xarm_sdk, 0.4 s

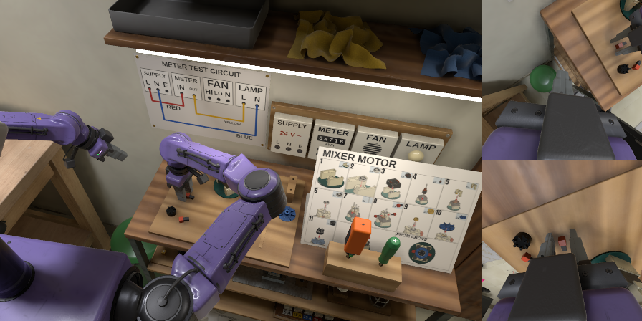R 519 -122 29, 0 0 -100, 97 -26 0, 30. L 560 84 127, 36 -40 -84, -75 -66 0, 0. Base. Camera -128 -403 947, 66 10 -74, 16 -99 0
right.set_servo_cartesian([518.9, -122.0, 29.4, -179.7, 0.1, 75.1])
right.set_gripper_position(274)
left.set_servo_cartesian([559.7, 83.5, 127.0, -179.9, -32.4, -48.8])
left.set_gripper_position(0)
base.move(0.0, 0.0, 0.0)

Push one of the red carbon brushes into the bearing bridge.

right.set_servo_cartesian([518.4, -121.6, 25.7, -179.8, 0.0, 75.1])
right.set_gripper_position(3)
left.set_servo_cartesian([559.6, 83.4, 127.0, -179.9, -32.4, -48.8])
